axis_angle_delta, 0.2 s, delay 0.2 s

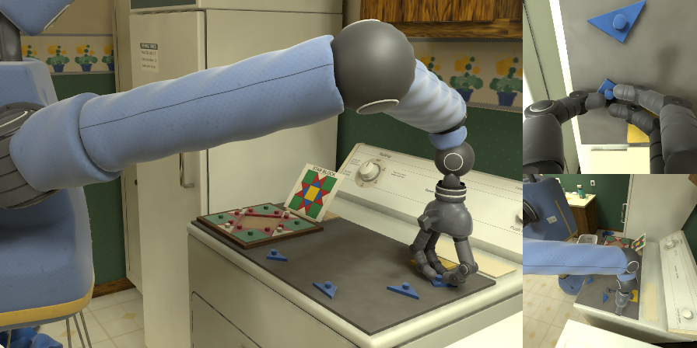R 874 -297 19, -1 0 -100, -18 98 0, 6, tips 0 -17 159, 15 14 160, -15 9 160. Base. Camera 153 -1168 523, 33 91 -25, 94 -33 1

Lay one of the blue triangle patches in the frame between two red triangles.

position: -0.1 0.0 0.4; gripper: 0.1; thumb: 0.0 0.3 -0.2; index: 0.0 -0.4 -0.2; middle: 0.0 0.1 -0.1
base: 0.0 0.0 0.0
